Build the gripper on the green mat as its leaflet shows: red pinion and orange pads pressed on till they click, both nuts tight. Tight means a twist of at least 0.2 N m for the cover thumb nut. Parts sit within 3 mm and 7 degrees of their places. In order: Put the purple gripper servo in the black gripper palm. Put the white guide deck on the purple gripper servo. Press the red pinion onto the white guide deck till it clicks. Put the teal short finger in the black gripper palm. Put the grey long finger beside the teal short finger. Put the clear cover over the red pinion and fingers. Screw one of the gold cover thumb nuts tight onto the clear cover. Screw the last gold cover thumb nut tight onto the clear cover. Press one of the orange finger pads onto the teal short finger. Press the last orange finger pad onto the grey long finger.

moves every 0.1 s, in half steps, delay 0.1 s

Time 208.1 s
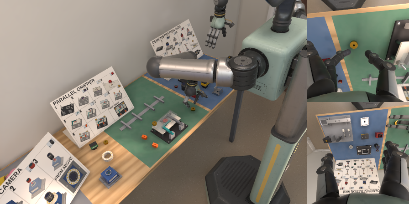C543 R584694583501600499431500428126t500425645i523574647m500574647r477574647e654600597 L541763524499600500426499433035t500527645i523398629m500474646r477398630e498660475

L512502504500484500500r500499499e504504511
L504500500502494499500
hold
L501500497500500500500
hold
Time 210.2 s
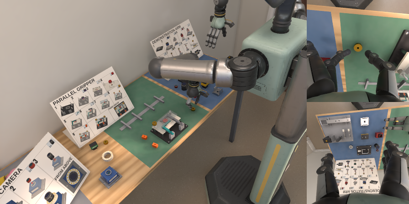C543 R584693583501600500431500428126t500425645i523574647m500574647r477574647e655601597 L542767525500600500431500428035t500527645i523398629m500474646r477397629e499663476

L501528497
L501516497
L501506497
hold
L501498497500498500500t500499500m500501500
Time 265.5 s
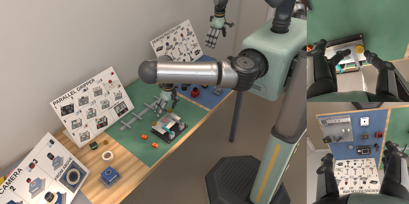C543 R584694583501600499431500428126t500425645i523574647m500574647r477574647e655601596 L505754507500600499587500549032t500524644i523415642m500474646r477409639e491646445

L454506397500466500500
L453508395500464500500t500492498i500499500m500511497r500499499
L455508398500464500500t500501500i500499499m500501501r500497497
L458510399500466500500t500501500i500499500m500499501
L460516403498466501500
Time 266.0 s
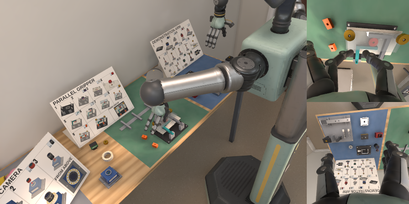C543 R584693583501600500431500428126t500425645i523574647m500574647r477574647e655601597 L493756480501600500567500575019t500520644i523399630m500483645r477400632e495649415

L465522418498472501500
L474524441498480501500
L484522461501486502500
L492514479501492502500
L498504489498496501500
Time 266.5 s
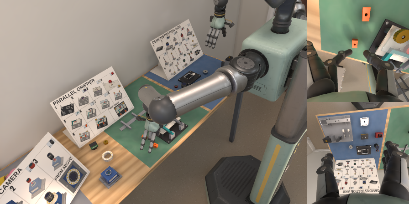C543 R584693583501600500431500428126t500425645i523574647m500574647r477574647e654601597 L484762459500600500547500588027t500523645i523397629m500478646r477400632e502653398

hold
L502498499
hold
hold
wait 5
L504498502
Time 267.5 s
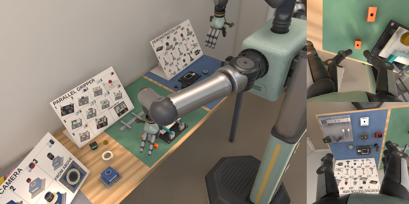C543 R584693583501600500431500428126t500425645i523574647m500574647r477574647e654601597 L483763459500600499546500589027t500523645i523397629m500478646r477400632e502653398

hold
hold
hold
L500514500
L497532502502502499500
L498540501
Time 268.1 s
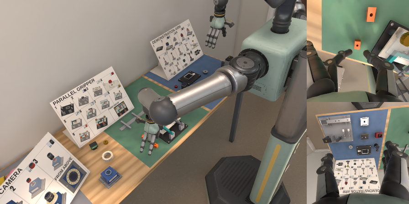C543 R584693583501600500431500428126t500425645i523574647m500574647r477574647e654601597 L483765459500600500546500589027t500523645i523397629m500478646r477400632e501654400

L498538501501502502500e495520515
L502528499e496518509
L503516498e499512503
hold
hold
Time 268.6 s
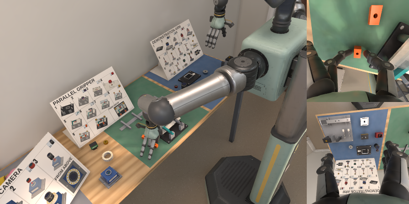C543 R584694583501600500431500428126t500425645i523574647m500574647r477574647e654601597 L482773459500600500547500588027t500523645i523397629m500478646r477400632e500658402

hold
Lt500499500m500501500r500497497
Lt500496500m500505500
hold
Lt500496500m500505500r500497497
Lt500496500m500505500
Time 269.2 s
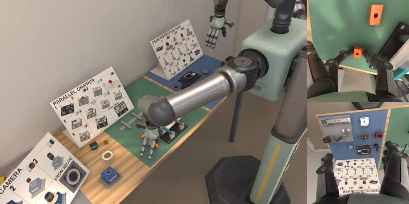C543 R584693583501600500431500428126t500425645i523574647m500574647r477574647e654601597 L483773459500600500547500588019t500520645i523397629m500483647r477401632e501658401

Lt500496500m500505500
Lt500496500m500505500
Lt500495498m500510496r500497497
Lt500482492i500503503m500528485r500500499
Lt500472484i500506505m500542471r500503502
Lt500469482i500506505m500544468r500505504
Lt500469482i500506505m500544468r500504503
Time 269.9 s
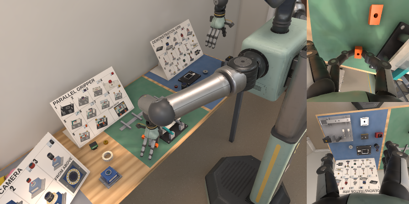C543 R584693583501600500431500428126t500425645i523574647m500574647r477574647e654601597 L483773459500600500547500588011t500516644i523401633m500487646r477406636e501658401

Lt500470483i500506505r500503502
Li500506505
Li500506504
L503496501
L509482504500502500500r500498499
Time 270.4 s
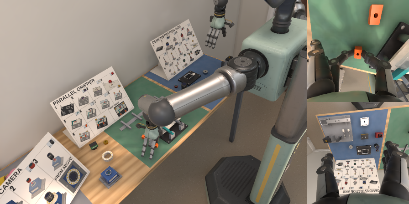C543 R584693583501600500431500428126t500425645i523574647m500574647r477574647e654601597 L483773459500600500547500588011t500515644i523412640m500487646r477413641e501658401

L521466508500506500500
L548456518500512500500
L575450527500520500500
L585450533500524500500
L582454532500522500500
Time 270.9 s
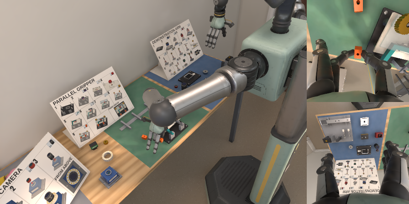C543 R584693583501600500431500428126t500425645i523574647m500574647r477574647e654601597 L495763464500600501557500582011t500515644i523415643m500487646r477411640e501656400

L569462526499518498500
L551470519499514498500
L533480513500510500500
L519490505
L510496501
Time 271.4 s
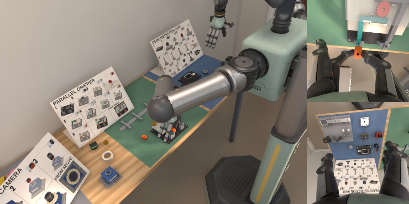C543 R584694583501600500431500428126t500425645i523574647m500574647r477574647e654601597 L509755470500600500568500573011t500515644i523415643m500487646r477411640e500655403

hold
L503498501499502498500
hold
L500498500500500500500
L502498499
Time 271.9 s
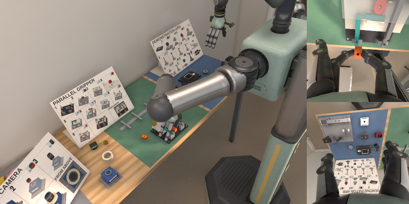C543 R584693583501600500431500428126t500425645i523574647m500574647r477574647e654601597 L509755470501600500569500573011t500515644i523415643m500487646r477411640e499655404

hold
hold
hold
L490506506498500504500e490496522
L481512511495502508500e484496535
L485518509497502507500e488500531
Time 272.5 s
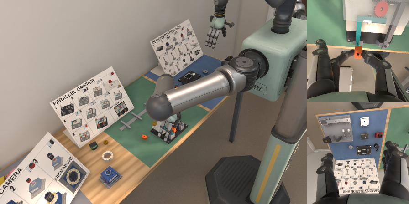C543 R584693583501600500431500428126t500425645i523574647m500574647r477574647e654600597 L507756471498600498569503573011t500515644i523415643m500487646r477411640e498654407

L495522503
L500518500
L503512498
hold
L503500501
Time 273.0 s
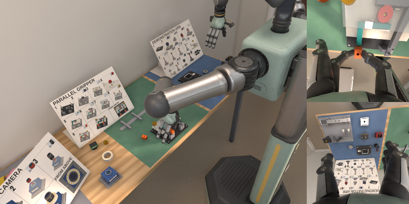C543 R584693583501600500431500428126t500425645i523574647m500574647r477574647e654600597 L506761471497600498569504572011t500515644i523415643m500487646r477411640e497655409

hold
hold
hold
L502506499
L502512499
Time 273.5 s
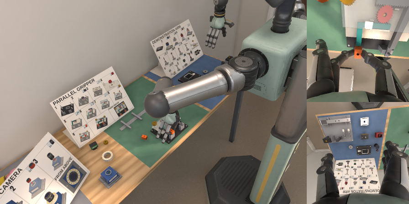C543 R584693583501600500431500428126t500425645i523574647m500574647r477574647e654600597 L506761472497600498569504572011t500515643i523415643m500487646r477411640e497655409

L502514499
L502516499
hold
hold
L501504497
L501494497
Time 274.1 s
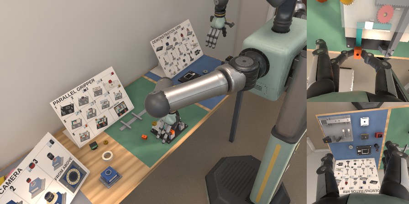C543 R584694583501600500431500428126t500425645i523574647m500574647r477574647e654600597 L506762472496600498569504572011t500515643i523415643m500487646r477411640e497656410

L501488497
L502484499
L504488500
L504492500
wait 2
L505498501
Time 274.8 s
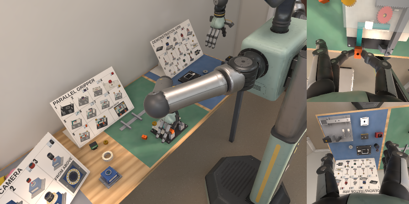C543 R584693583501600500431500428126t500425645i523574647m500574647r477574647e654600597 L506760471497600497569504572011t500515643i523415643m500487646r477411640e497655409

L505504501t500477488i500497498m500536478
Lt500492497i500499499m500514495
L503500501t500501500i500499500m500500501
Lm500499500
Li500498499
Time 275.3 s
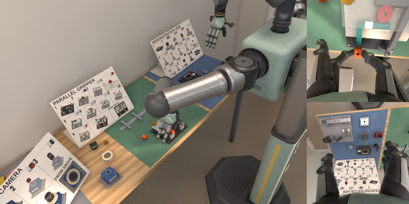C543 R584693583501600500431500428126t500425645i523574647m500574647r477574647e654600597 L506761472497600498569504572014t500517644i523416643m500485647r477411640e497655409

Lt500500499m500500499
Lt500503500i500498499m500498499r500498499
Lt500504500i500498499m500496499
Lt500504500
Li500493495m500497500r500495496
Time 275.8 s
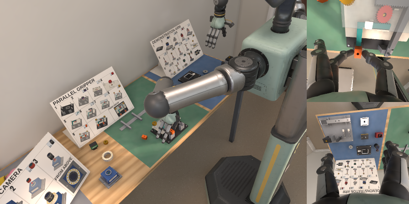C543 R584693583501600500431500428126t500425645i523574647m500574647r477574647e654600597 L506761472497600498569504572019t500519644i523414642m500483646r477410640e497656409

L502496499t500501501i500490493r500492494
L502480499501500497500i500493495m500499501r500493495
L495466499504498495500t500501501i500490492
L462468502504490495500i500492493r500496497
L426476505503480498500t500502500i500493494m500499500r500496496
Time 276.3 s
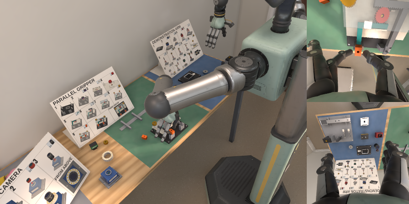C543 R584693583501600500431500428126t500425645i523574647m500574647r477574647e654600597 L504756472499600500568501574025t500522645i523404635m500479647r477404635e498654406

L404486507502474499500i500495496r500496496
L392494507500472500500t500501500
L398506505498474501500r500494495
L410518505498476501500e484498540
L433528505501482502500
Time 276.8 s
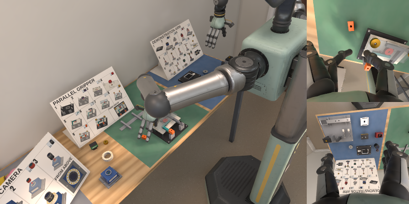C543 R584694583501600500431500428126t500425645i523574647m500574647r477574647e654600597 L477756473501600500548500588027t500524645i523398629m500478647r477402633e496653411

L455530503501488502500
L477524500499492503500
L488512500
hold
hold
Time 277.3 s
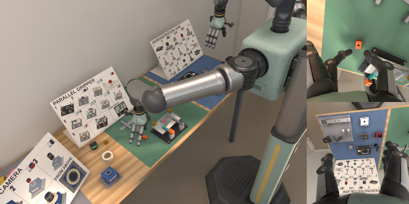C543 R584693583501600500431500428126t500425645i523574647m500574647r477574647e654600597 L467762474500600500540500592028t500524645i523398629m500478647r477398629e495655415

hold
hold
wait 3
L503516501
L503534501
L503544501
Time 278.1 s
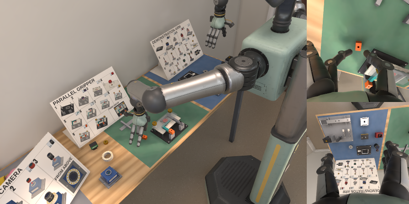C543 R584693583501600500431500428126t500425645i523574647m500574647r477574647e654600597 L467766474500600500540500591028t500524645i523398629m500478647r477398629e495656416

L501542502
L504530502
L503516501
hold
hold
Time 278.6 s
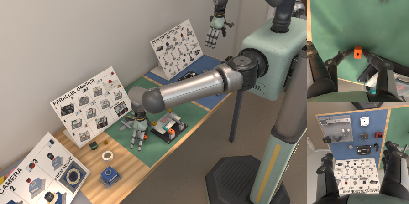C543 R584693583501600500431500428126t500425645i523574647m500574647r477574647e654600597 L467773474500600500540500591028t500524645i523398629m500478647r477398629e494659419

Lt500499500m500502500
L502498499t500495500m500505500
Lm500505500
Lt500495500m500505500
Lt500495500m500505500
Lt500495500m500505500
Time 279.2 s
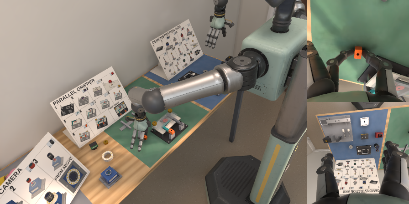C543 R584693583501600500431500428126t500425645i523574647m500574647r477574647e654600597 L467773474500600500540500591017t500519645i523398629m500484647r477398629e494659419

Lt500499500m500501500
Lt500488495i500501501m500519491r500501501
Lt500477488i500504504m500536478r500504504
Lt500469481i500507506m500545466r500507506
Lt500470482i500507506m500544468r500507506
Lt500470483i500507505r500507505
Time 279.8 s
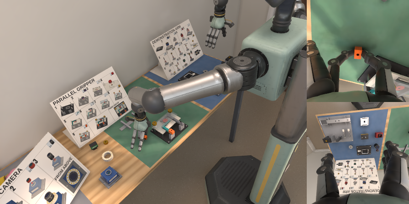C543 R584693583501600500431500428126t500425645i523574647m500574647r477574647e654600597 L467773474500600500540500591011t500515643i523403634m500487646r477403634e494659419

Li500507505r500507505
hold
Li500506504m500545468r500506504
L503494501
L505478501500496500500
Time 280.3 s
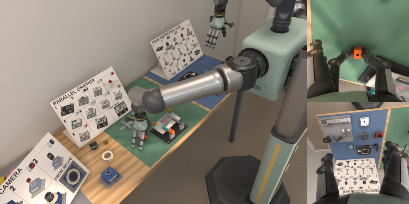C543 R584693583501600500431500428126t500425645i523574647m500574647r477574647e654600597 L467773474500600500540500591011t500515643i523412640m500486646r477411640e494659419

L511460503500486500500
L524440504500468500500i500502501r500502501
L536428509500448500500
L544428511500434500500
L548436513500428500500i500502501r500502501e501482490
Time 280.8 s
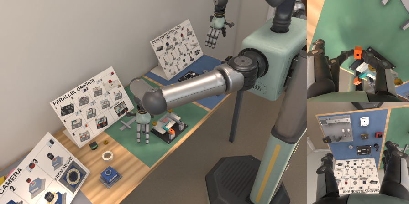C543 R584693583501600500431500428126t500425645i523574647m500574647r477574647e654600597 L474757476500600500504500600011t500515643i523415642m500487646r477415642e496655412

L551460516500420500500e497486499
L556486515499414498500
L559496516499410498500i500502501r500502501
L557498517498410501500
L559500516498410501500
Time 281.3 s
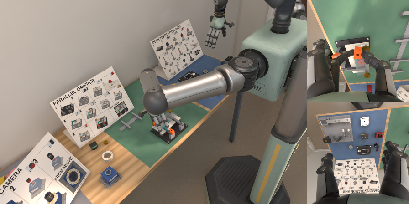C543 R584693583501600500431500428126t500425645i523574647m500574647r477574647e655601596 L489752481500600500430500572011t500515643i523418643m500487646r477417643e496654413

L559500516500410500500
L559502516500410500500e493506520
L559502516500410500500e493504523
L559504516500410500500e492504526
L558504514500410500500e492506530
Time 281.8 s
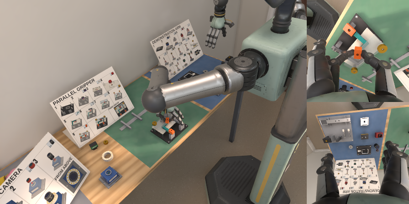C543 R584693583501600500431500428126t500425645i523574647m500574647r477574647e654600597 L505753485500600500400500494011t500515643i523418644m500487646r477418644e494656418

L556502515500414500500e491496536
L552500513500418500500e492494537
L542500512500432500500
L533502508500450500500i500501500r500502501e495498526
L521500504500468500500e496490521
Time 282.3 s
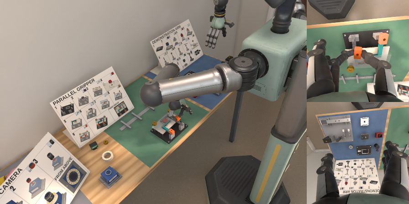C543 R584693583501600500431500428126t500425645i523574647m500574647r477574647e654601596 L517754489500600500426500433011t500515643i523418644m500487646r477418644e492656426

L513500502500484500500i500502501e498492515
L506500499500494500500i500503501
hold
hold
hold
L502498499500498500500
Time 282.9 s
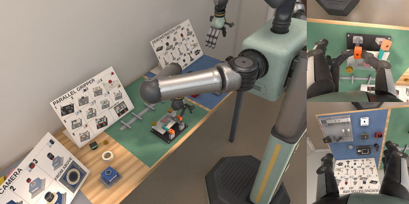C543 R584693583501600500431500428126t500425645i523574647m500574647r477574647e655601596 L518755489500600500431500427011t500515643i523422645m500487646r477419644e492654427

hold
hold
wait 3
L502500499
hold
hold
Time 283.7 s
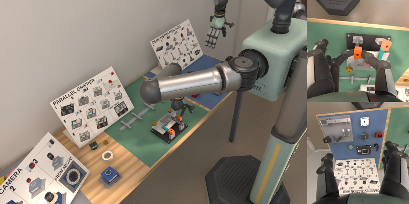C543 R584693583501600500431500428126t500425645i523574647m500574647r477574647e655601596 L518755489500600500432500427011t500515643i523422645m500487646r477419644e492655427

hold
L513506490506500499500
L520514483511500496500
L517522483510500497500
L510524489506500499500
L505520497
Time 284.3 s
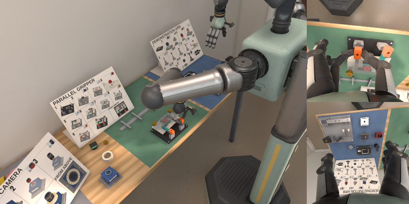C543 R584693583501600500431500428126t500425645i523574647m500574647r477574647e655601596 L521758487502600505432505427011t500515643i523422645m500487646r477419644e493657421

L503516501
hold
hold
hold
L502506499
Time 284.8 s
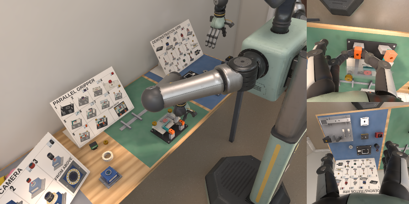C543 R584694583501600500431500428126t500425645i523574647m500574647r477574647e654601596 L521761486502600507432506427011t500515643i523422645m500486646r477419644e493659420

L502514499
L502516499
L502518499
hold
L502514499
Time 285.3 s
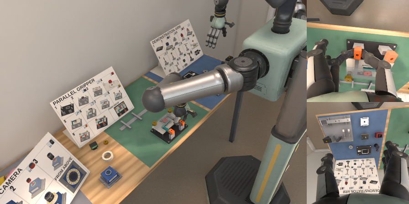C543 R584693583501600500431500428126t500425645i523574647m500574647r477574647e654601596 L521762486502600507432506427011t500514643i523422645m500486646r477419644e494659420

L502506499
L502498499
L502494499
L502490499
hold
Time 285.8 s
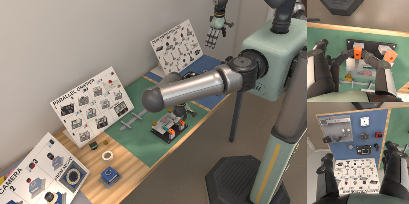C543 R584694583501600500431500428126t500425645i523574647m500574647r477574647e655601596 L521761486503600507432507427011t500515643i523422645m500486646r477419644e494659420

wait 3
L503498501
L502500499t500477488m500536478
L502500499t500492497m500514495
Lt500501500m500500501
Lm500499500
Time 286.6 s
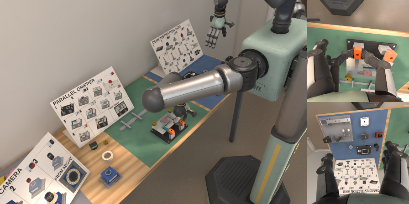C543 R584693583501600500431500428126t500425645i523574647m500574647r477574647e655601596 L521761486502600507432507427014t500517644i523422645m500485647r477419644e494659420

hold
Lt500500499m500500499
Lt500503500m500498499
Lt500504500m500497499
hold
Li500492496m500497500r500493496
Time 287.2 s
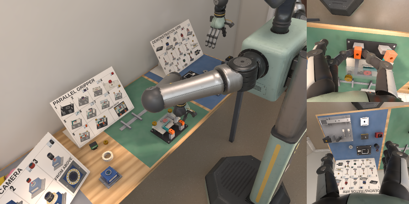C543 R584693583501600500431500428126t500425645i523574647m500574647r477574647e655601596 L521762486502600507432507427021t500520644i523422645m500481646r477419644e494659420

L502496499t500501501i500484491r500487492
L502482499497502502500t500501501i500483490r500487492
L503464501495500503500t500501501i500485490m500499501r500487491
L504448500492500502500t500501501i500490492r500490492e493468523
Re496498500 L505434497490500503500t500503500i500493495m500498500r500492494e493460523
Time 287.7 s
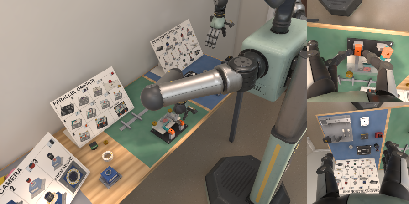C543 R584693583501600500431500428126t500425645i523574647m500574647r477574647e655601596 L521754486501600503431503427025t500522645i523402633m500479647r477402633e493655423

L509426492t500506500m500495500e499448514
L513424487t500509500m500491500e504438502
L515434486498500501500t500511500i500499499m500489500e505442497
L513450487t500512500m500488500r500499499e506454494
L509466492t500510500m500491500e505466497
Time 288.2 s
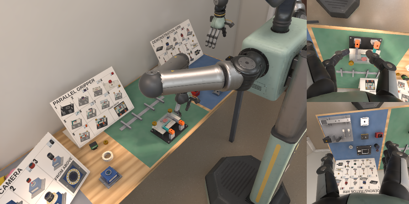C543 R584694583501600500431500428126t500425645i523574647m500574647r477574647e654601596 L524737483499600501431500427047t500533645i523398629m500468647r477398630e494641422

L505480497e503476501
L503492498
hold
hold
hold
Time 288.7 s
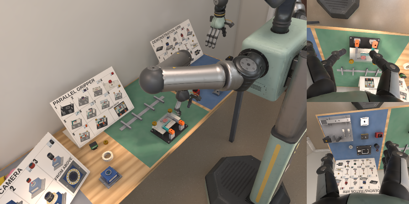C543 R584693583501600500431500428126t500425645i523574647m500574647r477574647e654600596 L525734483500600500431500427059t500539645i523398629m500463647r477397629e494638422

hold
hold
hold
hold
hold
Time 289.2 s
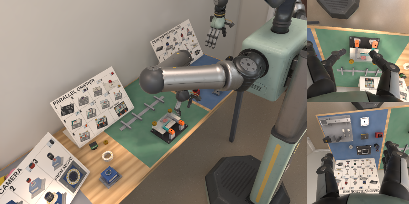C543 R584693583501600500431500428126t500425645i523574647m500574647r477574647e654600596 L525734483500600500431500427059t500539645i523398629m500463647r477397629e494638422

hold
